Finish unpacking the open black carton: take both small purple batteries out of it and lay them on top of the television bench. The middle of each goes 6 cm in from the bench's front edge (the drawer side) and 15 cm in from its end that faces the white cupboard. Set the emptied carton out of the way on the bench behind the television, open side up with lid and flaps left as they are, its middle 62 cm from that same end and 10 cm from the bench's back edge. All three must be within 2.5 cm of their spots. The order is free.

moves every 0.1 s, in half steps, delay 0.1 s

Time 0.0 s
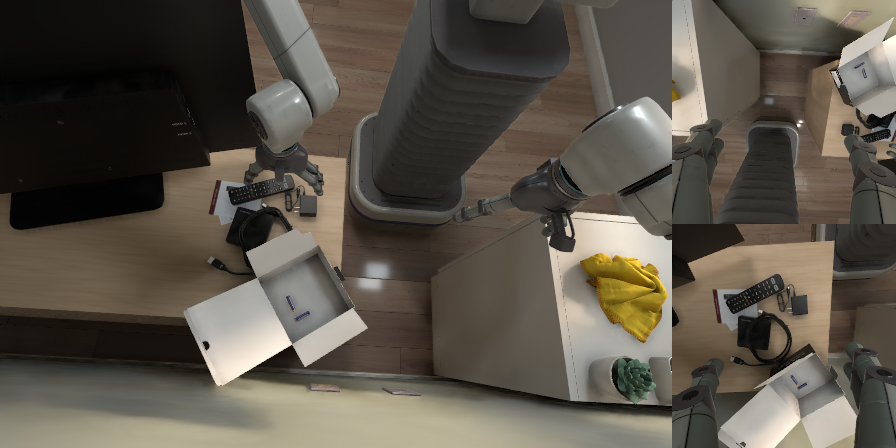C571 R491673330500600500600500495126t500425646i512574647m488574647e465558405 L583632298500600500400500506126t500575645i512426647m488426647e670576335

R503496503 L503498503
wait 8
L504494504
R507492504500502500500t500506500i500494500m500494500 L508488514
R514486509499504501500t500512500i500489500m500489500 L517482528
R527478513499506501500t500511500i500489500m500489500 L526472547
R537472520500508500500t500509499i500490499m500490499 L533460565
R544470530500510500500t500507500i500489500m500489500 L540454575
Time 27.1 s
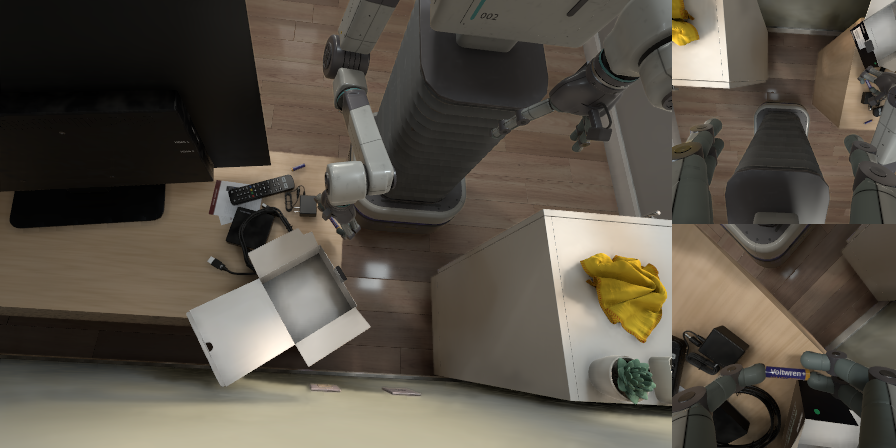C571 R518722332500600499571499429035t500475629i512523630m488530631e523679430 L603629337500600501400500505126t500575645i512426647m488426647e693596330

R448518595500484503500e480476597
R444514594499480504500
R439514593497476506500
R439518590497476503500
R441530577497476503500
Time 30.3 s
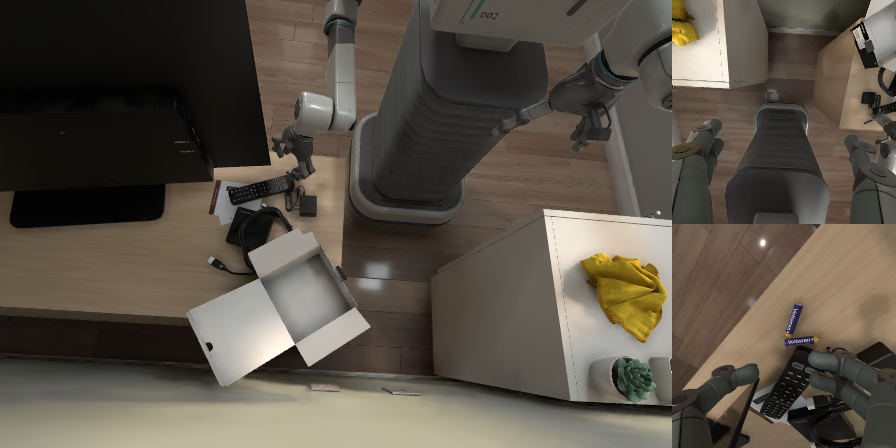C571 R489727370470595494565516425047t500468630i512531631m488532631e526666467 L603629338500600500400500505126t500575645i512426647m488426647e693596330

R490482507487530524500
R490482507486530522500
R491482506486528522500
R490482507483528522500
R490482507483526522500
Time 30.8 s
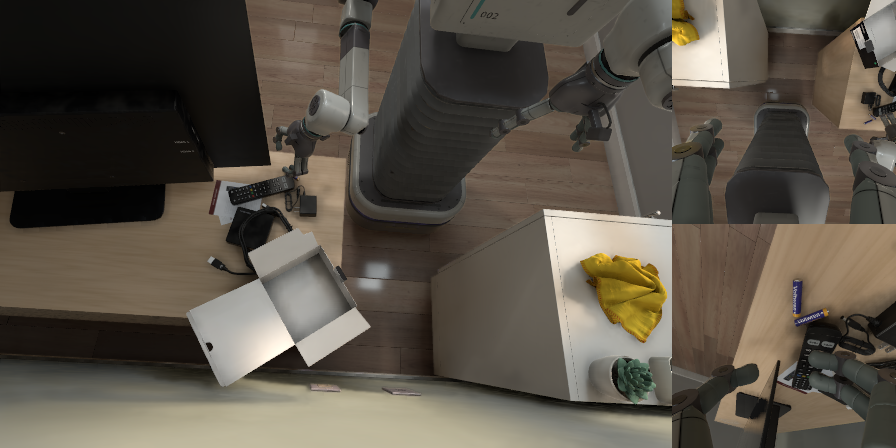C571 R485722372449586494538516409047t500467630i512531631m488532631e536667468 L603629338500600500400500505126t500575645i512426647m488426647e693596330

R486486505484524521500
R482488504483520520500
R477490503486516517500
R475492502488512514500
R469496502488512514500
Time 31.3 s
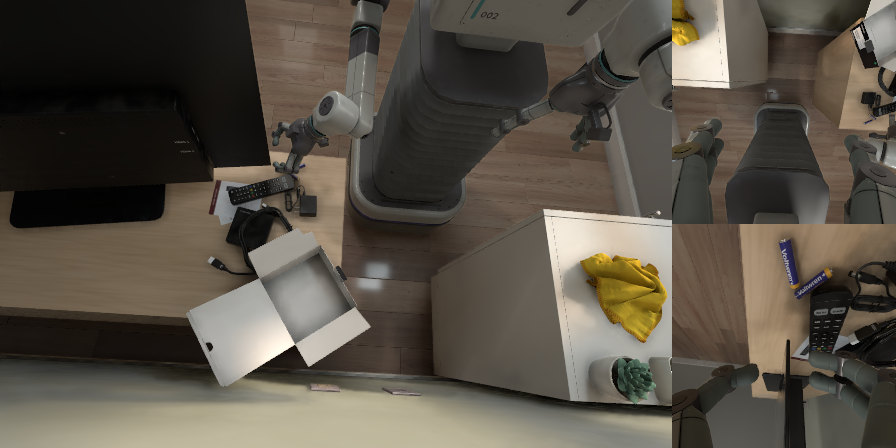C571 R480719372434575493518507402047t500467630i512531631m488532631e541668468 L603629338500600500400500505126t500575645i512426647m488426647e693596330

R466496502488510514500
R469496500491508511500
R472496500493506510500
hold
R494498503
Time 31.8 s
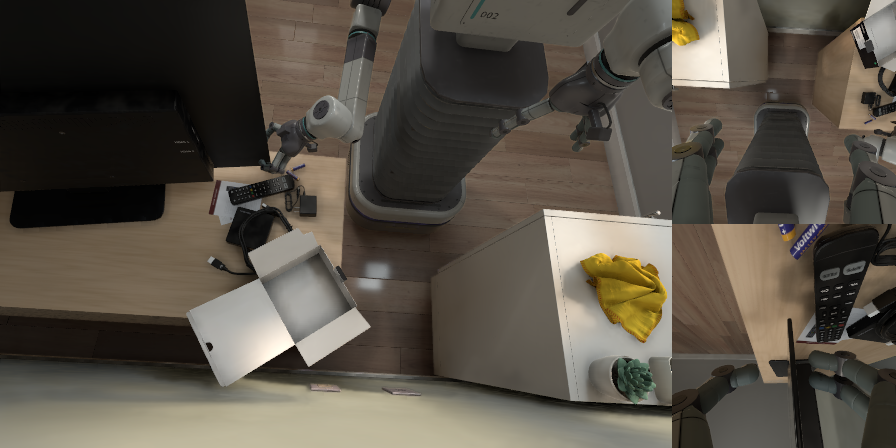C571 R471719372426567493510500400047t500467630i512531631m488532631e541669467 L603629337500600500400500505126t500575645i512426647m488426647e693596330

R500496503499500501500
hold
hold
R498498510
R496498518500498500500
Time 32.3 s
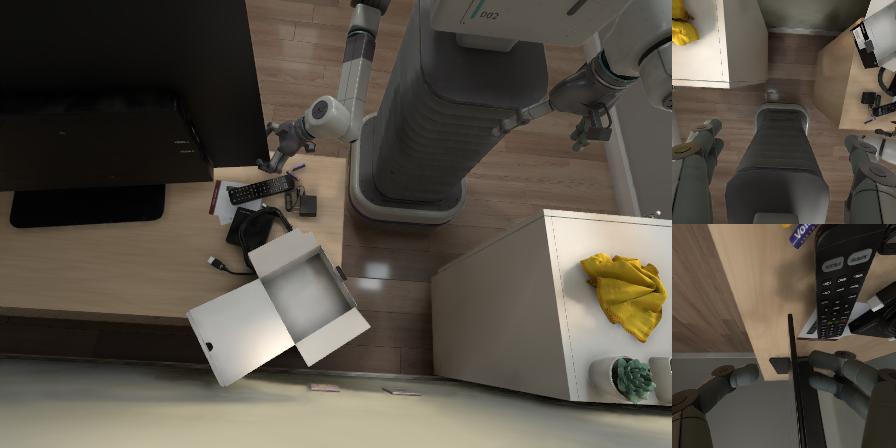C571 R471719372426567493510500400047t500467630i512531631m488532631e541668467 L603629337500600500400500505126t500575645i512426647m488426647e693596330

R495498524500496500500
R494496525500496500500
R493496527500496500500
R491498531500496500500
R490498535500496500500i500495499m500495499
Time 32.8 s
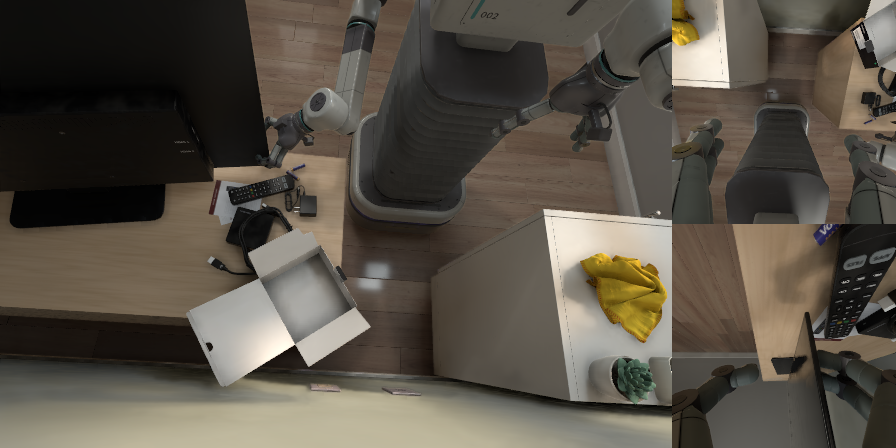C571 R470719377427567489514499401053t500467630i512537632m488537632e541664473 L604630337500600501400500505126t500575645i512426647m488426647e693596330

R488498537i500492499m500492499
R488498539501498501500i500489498m500490498
R487498541501498501500i500487497m500487497
R485500542501498501500i500486497m500486497
R485500539500496500500i500484497m500485496
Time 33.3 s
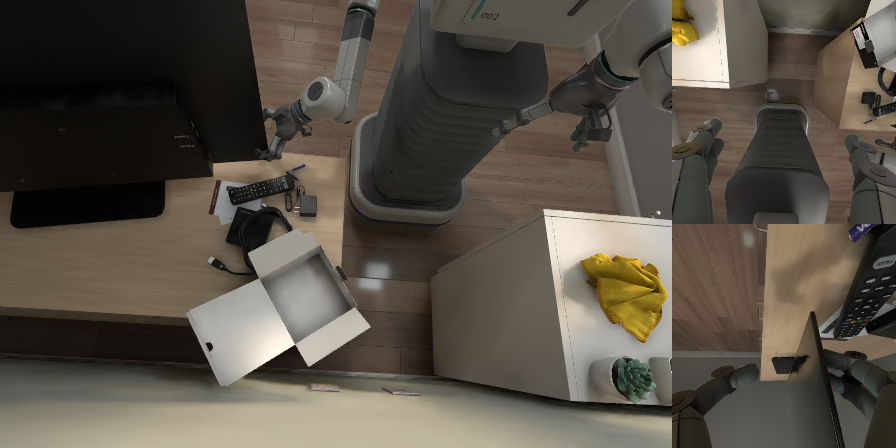C571 R468719383427567487518499402055t500467630i512539632m488539632e541658480 L603630337500600501400500506126t500575645i512426647m488426647e693596330

R487498538i500484497m500484496
R488498537503498500500i500484496m500484496
Ri500485496m500485496
Ri500486496m500486496
R496498513m500488496
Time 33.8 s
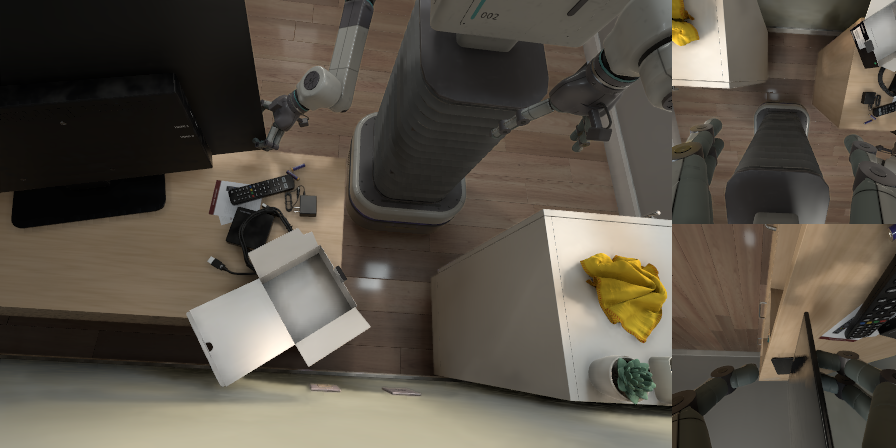C571 R467719389427567485520500402047t500467630i512531630m488531631e540654483 L603629337500600501400500506126t500575645i512426647m488426647e693596330

hold
R498496510
Rt500501500
R510494504i500495498m500495498
R528492500i500496499m500496498
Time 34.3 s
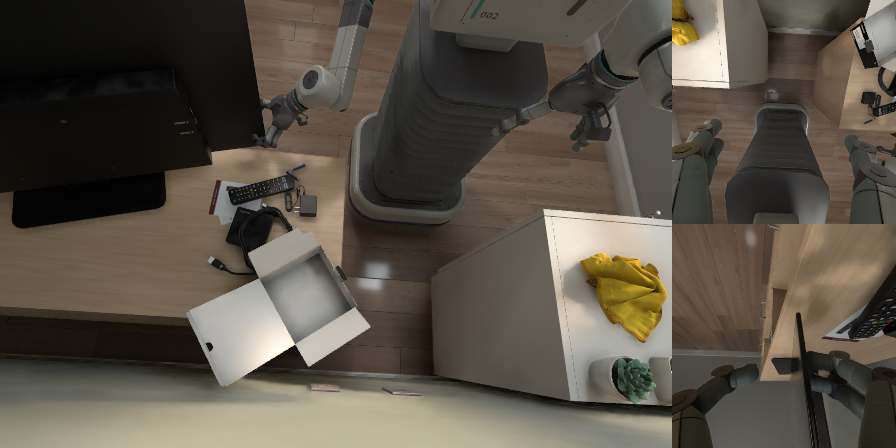C571 R466719390427567486520501402041t500468630i512525629m488525629e541654484 L603629337500600501400500505126t500575645i512426647m488426647e693596330

R557488492497500500500i500498499m500498499
R582486484497502500500i500501500m500501500
R584480460490506496500i500506502m500506502
R570474432480514491500i500507502m500507503
R556472412473518490500i500506502m500506502
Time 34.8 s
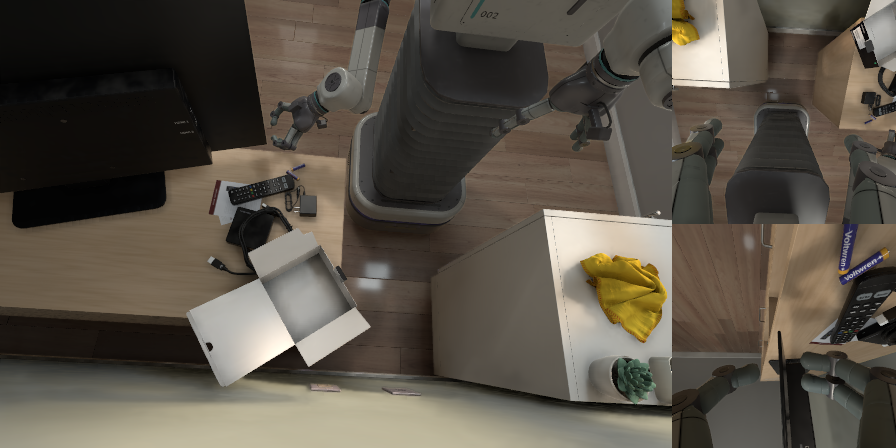C571 R483716383428568484517495402041t500468630i512526629m488526629e552658480 L604629338500600500400500505126t500575645i512426647m488426647e693596330

R548470406469522488500e534558425
R544470407470522487500
R541470410472522485500e527550418
R542470406470522487500e502548419
R542470409470522487500e503542417
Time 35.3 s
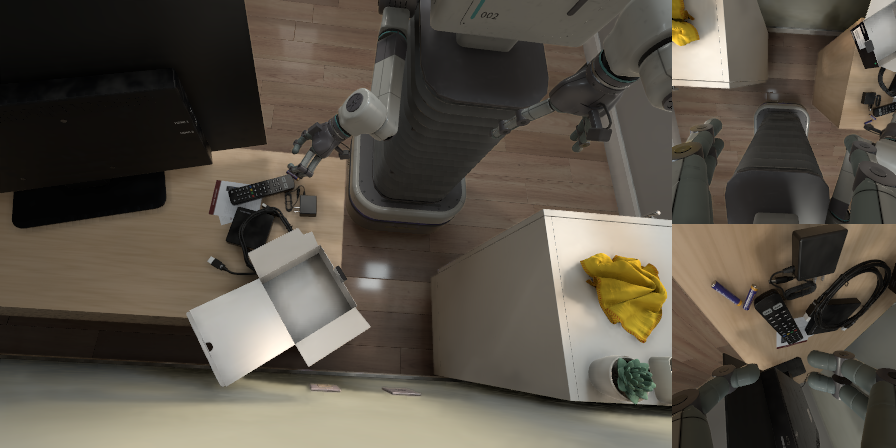C571 R495709358433571480494468405045t500468630i512530631m488530630e558672459 L604629337500600500400500505126t500575645i512426647m488426647e693596330

R544470407472522485500e497538414
R544470407472522485500e498534409
R541470410473522484500e488528411
R542470409473522484500e494522408
R539468409473522484500e506514405
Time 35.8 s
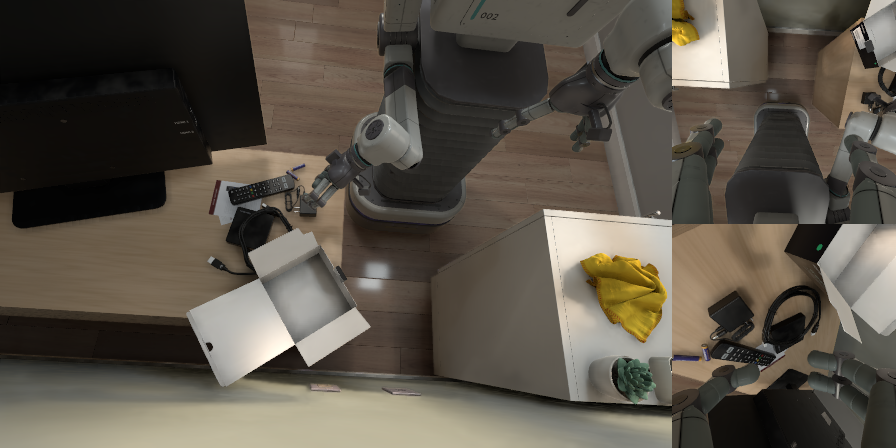C571 R507701333438574475470448420045t500468630i512530631m488530630e558680435 L604629337500600500400500505126t500575645i512426647m488426647e693596330

R544470407473524484500e501512404
R544470410473524484500e498506407
R544470407473524484500e491500405
R541470410475522483500e481496409
R536472417476522484500e487492415
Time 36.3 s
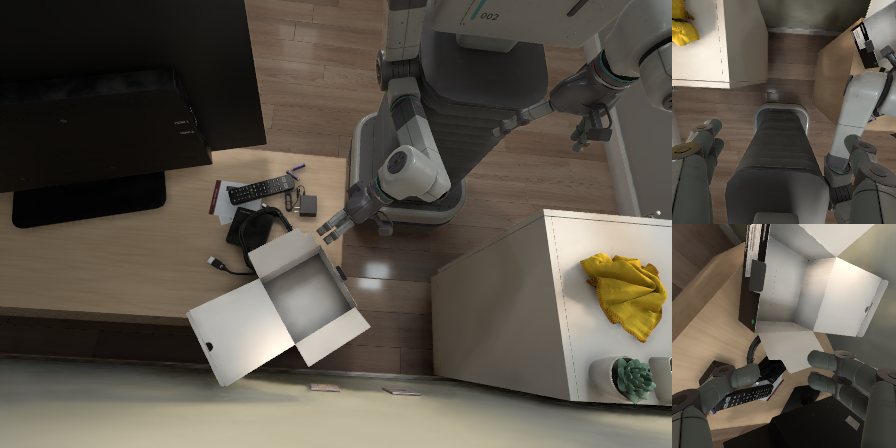C571 R519694307443576470446437444045t500468630i512530631m488530630e556681411 L604629337500600500400500505126t500575645i512426647m488426647e693596330

R531478434480518486500e505488431
R525482451486512488500e506488449
R515486472492508494500e496492467
R504492490
hold
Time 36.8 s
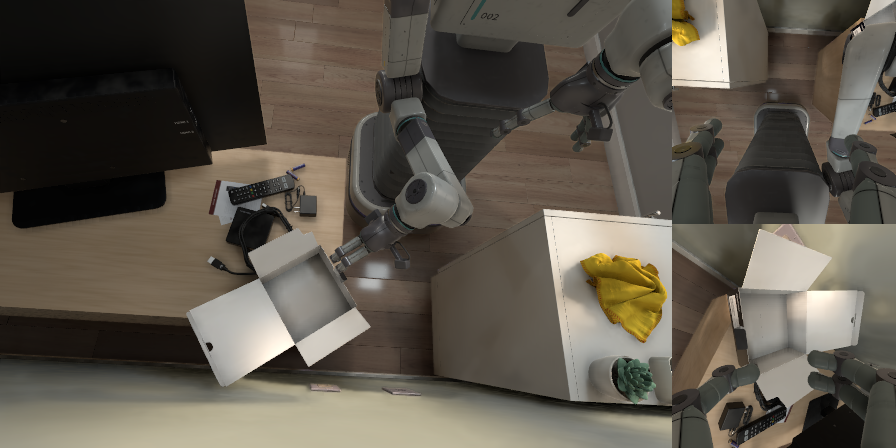C571 R525690293446578468433437460045t500468630i512530631m488530630e556679399 L604629337500600500400500505126t500575645i512426647m488426647e693596330

hold
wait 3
R499500501
hold
hold
R500496503
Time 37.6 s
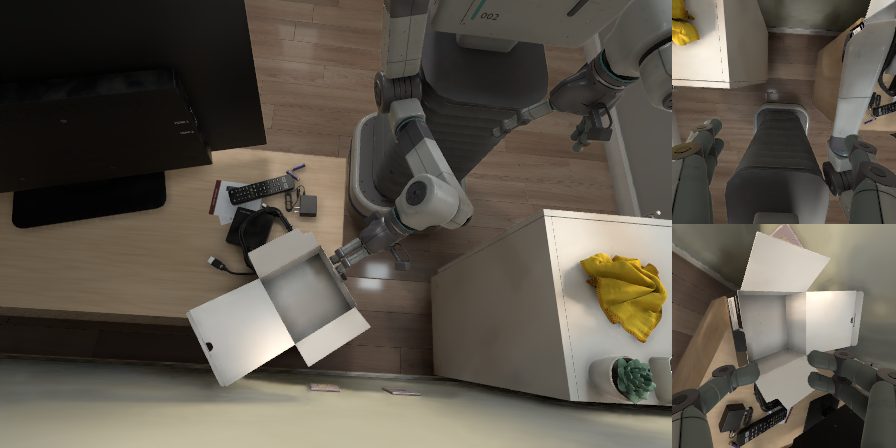C571 R525690293446578468434437460045t500468630i512530631m488530630e556679399 L604629337500600501400500505126t500575645i512426647m488426647e693596330

hold
R500504503 L500504503
R501520501e499520496 L500518500e499526493
R500536503501500499500e499542493 L500536500e496550484
R500552500e502556493 L500550497e496564479
R499554499e501554496 L500552497500500500500e497562480
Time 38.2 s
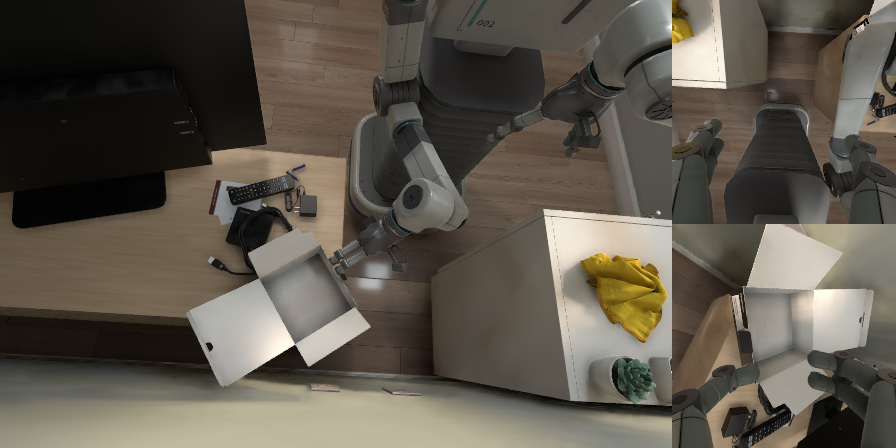C571 R525698293446578468433438459045t500468630i512530631m488530630e556687399 L604637337500600501400500506126t500575645i512426647m488426647e693605327

R500544503e501552496 L500544503e496558482
R501540504e500552494 L500540506e495558480
R501536501e502550490 L500536506500500500500e495554480
R499534501e502550490 L500536503e495552480
R500534503e502552490 L500536503e493552479
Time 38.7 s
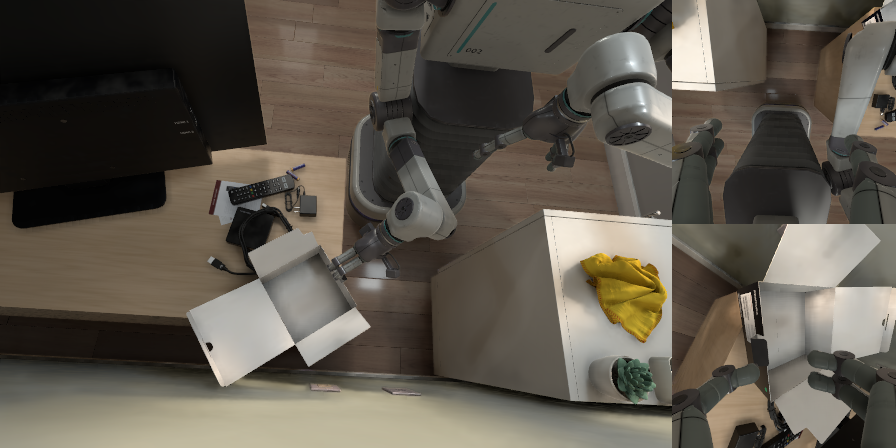C571 R525711293446578468433438459045t500468630i512530631m488530630e556701399 L604650337500600501400500505126t500575645i512426647m488426647e691620322

R500526500e502552487 L500528503e492548477
R500516500499500501500e502552482 L500520506e488544476
Re500532486 L500504506497500500500e491524484
R500494503
hold
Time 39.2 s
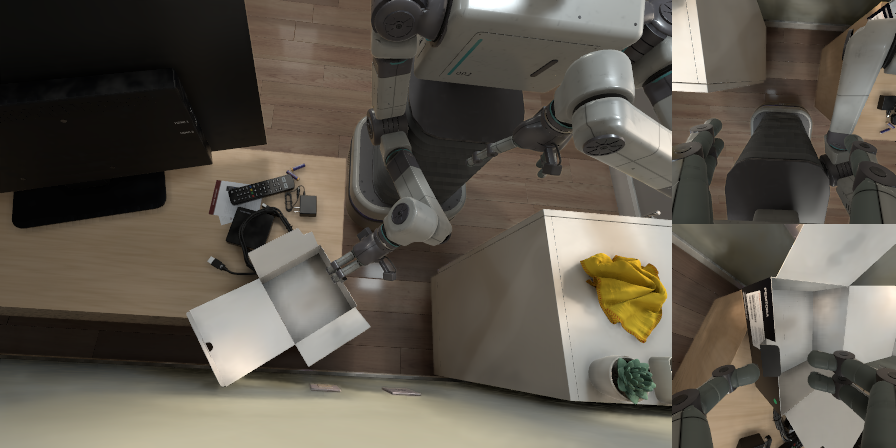C571 R525714292446578467433437460045t500468630i512530631m488530630e557711396 L603654337500600500400500505126t500575645i512426647m488426647e688627317

R501500504
L501502501
hold
Re483502497
Re465504495
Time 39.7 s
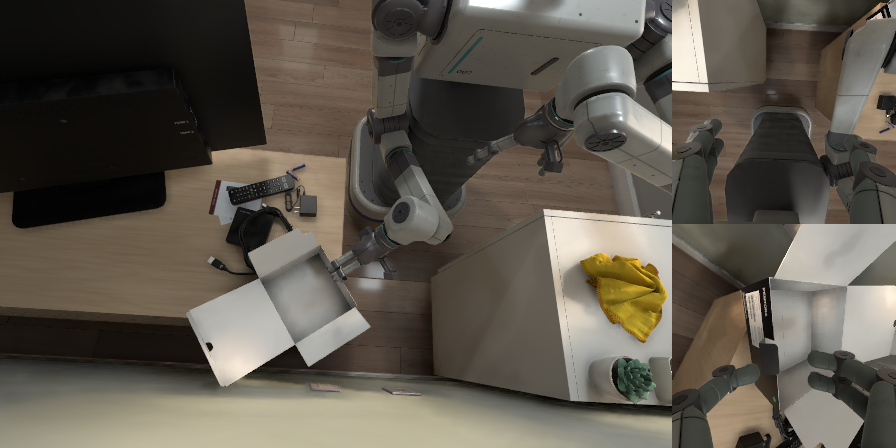C571 R525715293446578468434437460045t500468630i512530631m488530630e556711397 L604654337500600500400500505126t500575645i512426647m488426647e689627317

Re456504494
R500504503
R499518501
R497540500
R490558495500498500500
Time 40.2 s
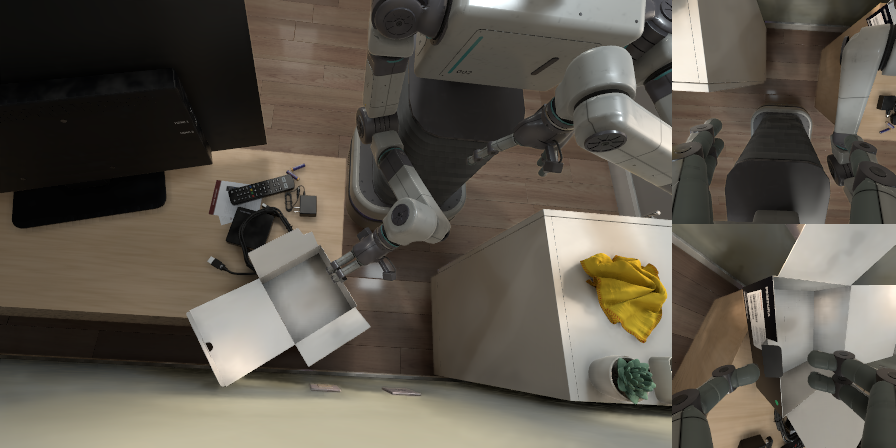C571 R524719292446578468433437460045t500468630i512530631m488530630e550711398 L604654337500600500400500505126t500575645i512426647m488426647e689627317

R486564491t500503500i500495500m500496500
R488552493t500508500i500490500m500490500
R492536497t500513500i500488500m500488500
R496516501499500499500t500511500i500489500m500488500
Rt500508500i500495500m500495500
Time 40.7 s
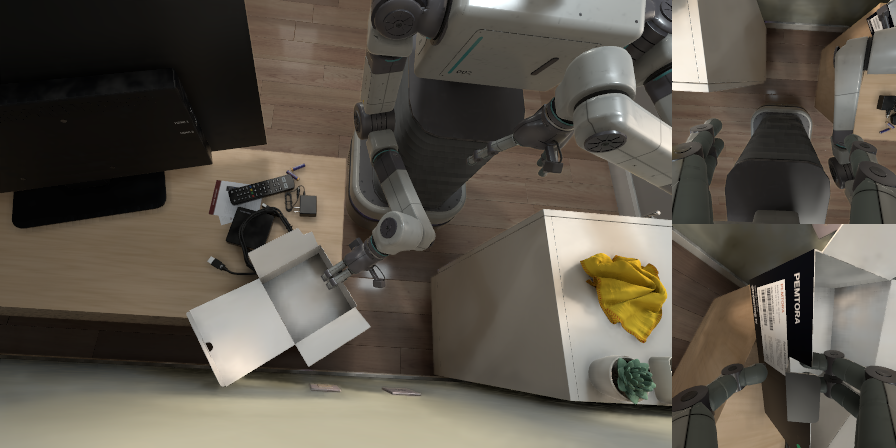C571 R522731291446578467434437459023t500479630i512519631m488519631e548712401 L604654337500600500400500505126t500575645i512426647m488426647e689627317

Rt500499500i500499500m500499500
Rt500496499i500497499m500498499
Rt500499500i500496500m500496500
Rt500505500i500495500m500495500
Ri500495500m500495500
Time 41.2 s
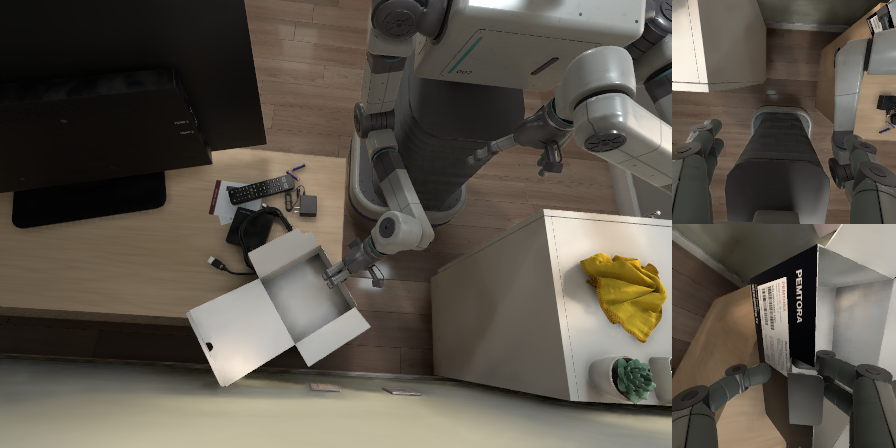C571 R522731291447578467433437459016t500481630i512514631m488514630e548712401 L604654337500600500400500505126t500575645i512426647m488426647e689627317

Rt500505500i500495500m500495500
Rt500504500i500495500m500495500
Rt500504500i500495500m500495500
R500498500t500499500i500499500m500495500
Rt500501498i500498498m500499499
Rt500504497i500497497m500498498
Rt500506496i500496497m500498497
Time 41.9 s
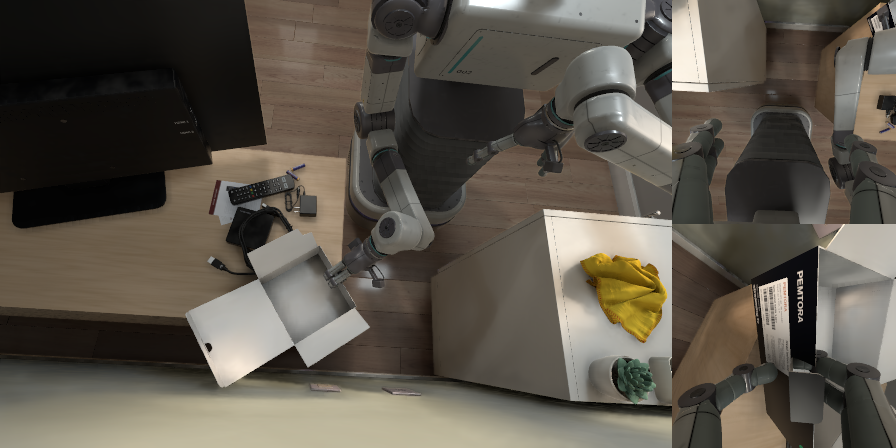C571 R522731291447578467433437459006t500485630i512508631m488508631e548712401 L604654337500600500400500505126t500575645i512426647m488426647e689627317

Rt500505498m500497498
Rt500505498i500495498m500496498
hold
hold
R501484501
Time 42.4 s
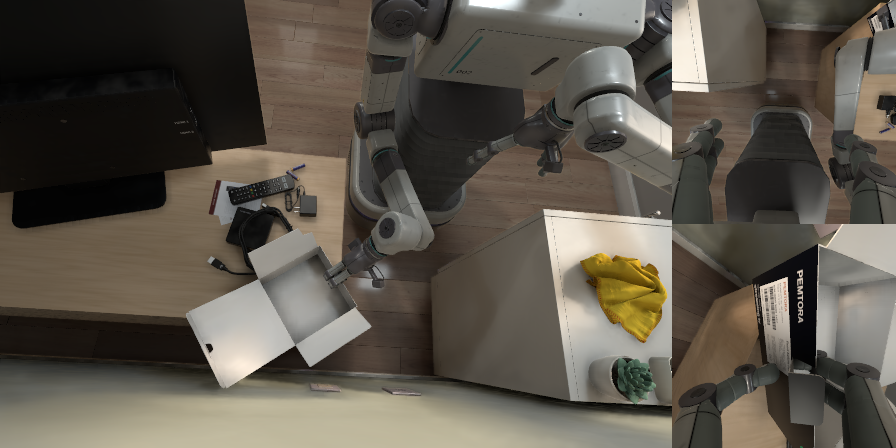C571 R522731291447578467433437459004t500487629i512508631m488508630e548712401 L604654337500600500400500505126t500575645i512426647m488426647e689627317

R501468501
R499448501
R494436503t500503499i500496498
R472434502500504500500
R443440501500508500500
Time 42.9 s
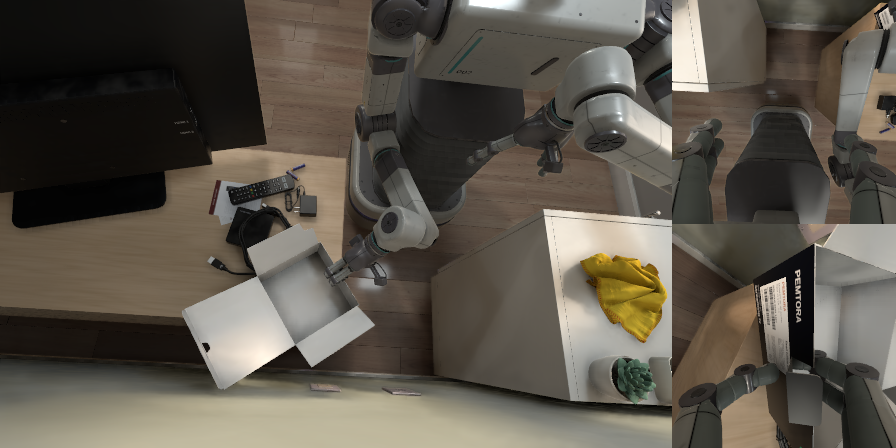C571 R521721291447578467433438459004t500487629i512508631m488508630e549711396 L604654337500600500400500505126t500575645i512426647m488426647e689627317

R414464501501512499500i500497498e469496466
R397486504501514499500e460496472
R392496502500516500500e460496475
R390498502500516500500e460494475
R390496502500516500500e458490473
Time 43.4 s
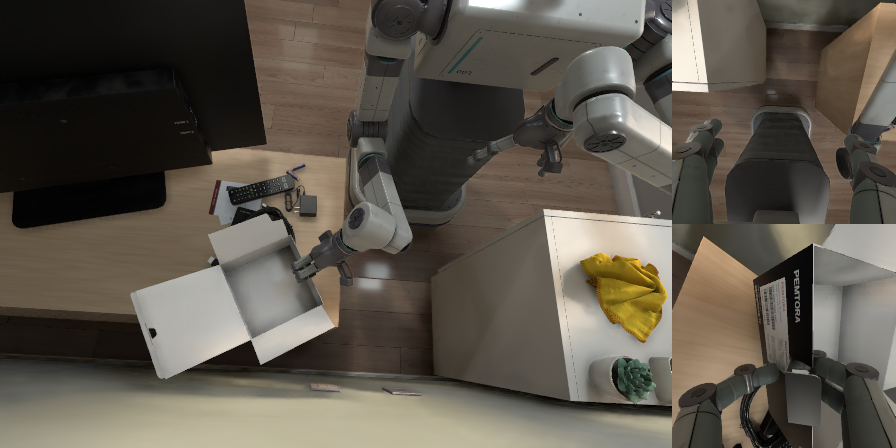C571 R496715291444579475428439467004t500487629i512508631m488508630e539710389 L603654337500600500400500505126t500575645i512426647m488426647e689628317

R391498504500514500500e458488473
R394498504500514500500e457488472
R402498504500514500500e458488473
R414496501499512501500e463486475
R431496502499510501500e470486479
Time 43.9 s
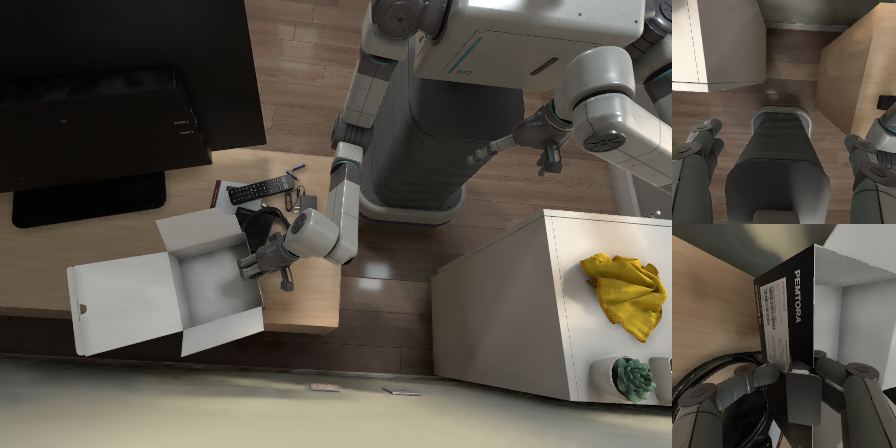C571 R467715292442580483423440477004t500487629i512508631m488508630e529707383 L603654337500600500400500505126t500575645i512426647m488426647e689627317

R450496503500508500500e476490484
R466496502
R483496502499502501500
hold
hold
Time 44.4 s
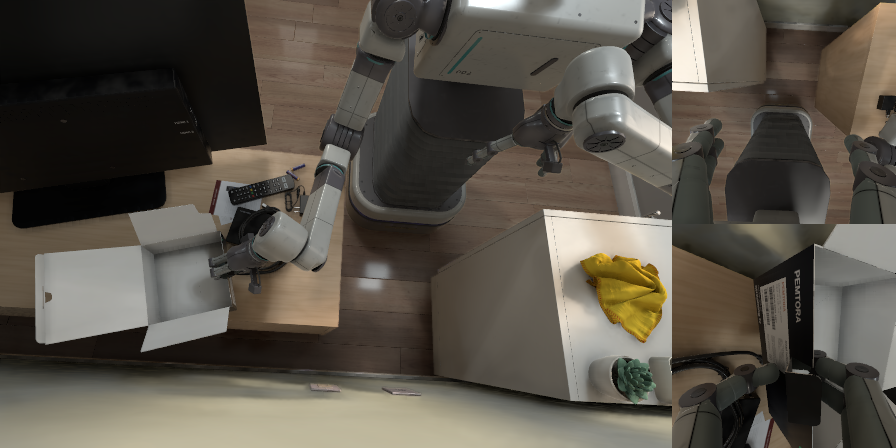C571 R457716292442580485422440481004t500487629i512508631m488508630e525706381 L603654337500600500400500505126t500575645i512426647m488426647e689628317

hold
hold
hold
R503494500i500496498m500496498
hold
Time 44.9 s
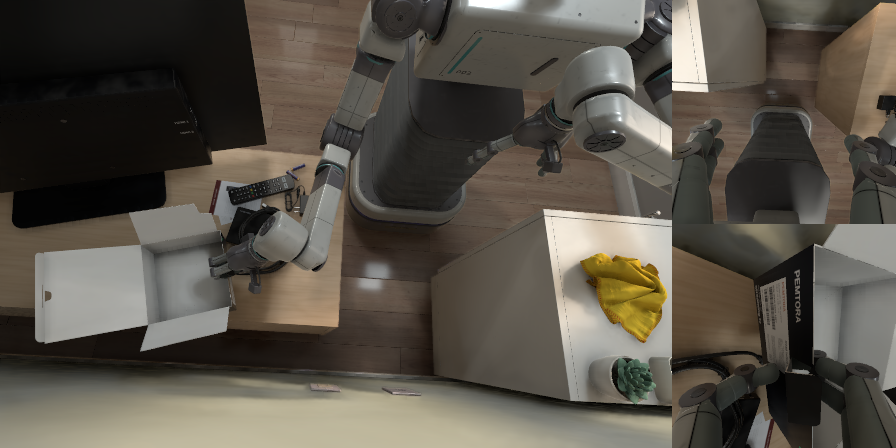C571 R457716292442580485422440481004t500487629i512508631m488508630e525706381 L603654337500600500400500505126t500575645i512426647m488426647e689627317

hold
hold
R491496503500502500500
R477498502500504500500
R459498503501506501500
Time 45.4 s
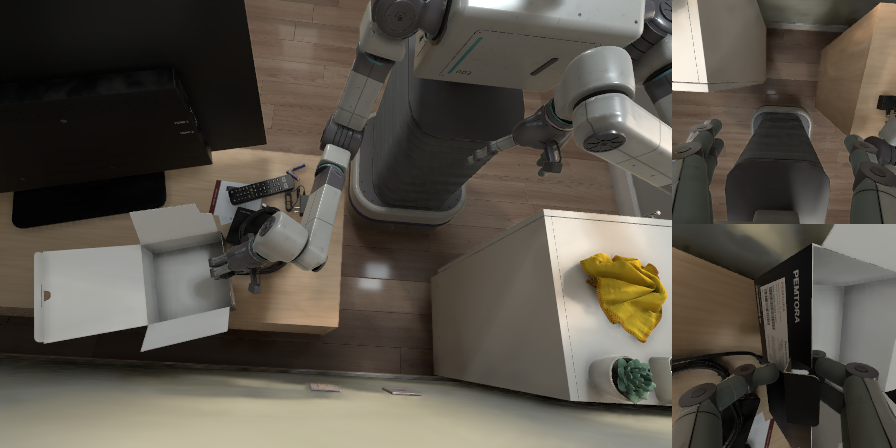C571 R456715292442580486422440482004t500487629i512507631m488507630e524705380 L603654337500600500400500505126t500575645i512426647m488426647e689627317

R443500501501508501500
R428502502499510501500
R415504503499512501500
R407502503499512501500
R401502502500512503500
